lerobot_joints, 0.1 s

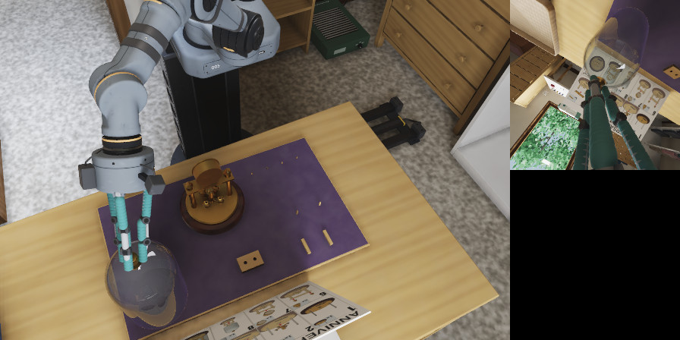R joints -9 59 32 76 15 43 37, 656 -376 247, 59 -28 -76, -70 31 -65, 25. Torso joints 730. Base. Camera 1005 -293 975, -49 23 -84, 41 91 0
{"j1.pos": -8.8, "j2.pos": 58.7, "j3.pos": 32.3, "j4.pos": 75.8, "j5.pos": 15.4, "j6.pos": 43.1, "j7.pos": 36.8, "grip.pos": 20, "t1.pos": 730.1, "forward.pos": 0.0, "left.pos": 0.0, "turn_left.pos": 0.0}

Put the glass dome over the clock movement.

{"j1.pos": -8.4, "j2.pos": 58.4, "j3.pos": 31.8, "j4.pos": 75.5, "j5.pos": 15.0, "j6.pos": 44.1, "j7.pos": 36.9, "grip.pos": 0, "t1.pos": 730.1, "forward.pos": 0.0, "left.pos": 0.0, "turn_left.pos": 0.0}
